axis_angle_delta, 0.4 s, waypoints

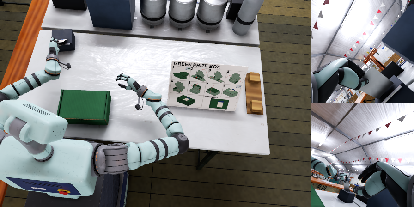R 496 -163 932, 22 90 -39, 46 26 85, 20, tips 12 23 104, 17 55 105, 4 55 105. L 713 217 919, 80 18 -57, -56 -13 -82, 0, tips 13 -36 103, 17 -44 104, 3 -44 104. Base. Camera -124 -387 2111, 40 2 -91, 9 -100 2

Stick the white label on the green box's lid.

right position: 0.1 0.0 -0.1; rotation: -0.49 0.87 -0.04 0.1; gripper: 2.0; thumb: 0.0 0.0 0.0; index: 0.0 0.0 0.0; middle: 0.0 0.0 0.0
left position: -0.6 -0.1 3.6; rotation: 0.57 -0.82 -0.08 0.1; thumb: 0.1 -0.9 -0.3; index: 0.0 0.8 -0.3; middle: 0.0 0.3 -0.2
base: 0.0 0.0 0.0
